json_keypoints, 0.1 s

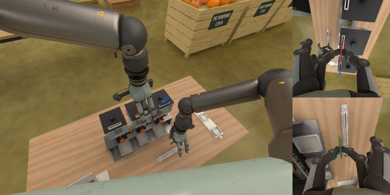R 332 -211 131, -7 -2 -100, -94 -34 7, 0, tips 0 -11 144, 23 79 145, 0 5 146, -23 79 145. L 407 -22 426, -6 -2 -100, 94 35 -7, 0, tips 0 9 144, 23 -79 145, 0 -7 146, -23 -78 145. Base. Camera 128 -11 865, 59 -7 -80, -12 -99 0
{"right": {"points": [340.1, -208.6, 251.2, 341.1, -207.6, 130.8, 322.4, -214.4, 132.2], "thumb": [0.0, -10.6, 143.8], "index": [23.0, 78.9, 144.8], "middle": [0.0, 5.3, 145.7], "ring": [-23.0, 79.2, 144.8]}, "left": {"points": [414.7, -19.8, 545.5, 416.5, -18.6, 425.1, 397.8, -25.6, 426.5], "thumb": [0.0, 9.1, 144.2], "index": [23.0, -79.5, 144.7], "middle": [0.0, -6.8, 145.9], "ring": [-23.0, -77.5, 144.9]}, "base": [0.0, 0.0, 0.000]}

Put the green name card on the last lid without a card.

{"right": {"points": [340.4, -208.7, 251.1, 341.7, -207.6, 130.7, 322.5, -214.6, 132.2], "thumb": [0.0, -0.9, 139.4], "index": [23.0, 78.5, 145.0], "middle": [0.0, -11.3, 136.8], "ring": [-23.0, 78.7, 144.5]}, "left": {"points": [418.2, -18.8, 543.0, 417.8, -18.4, 422.6, 399.1, -25.2, 424.3], "thumb": [0.0, -2.5, 139.0], "index": [23.0, -79.1, 144.9], "middle": [0.0, 11.3, 136.9], "ring": [-23.0, -77.4, 145.0]}, "base": [0.1, 0.0, 0.000]}
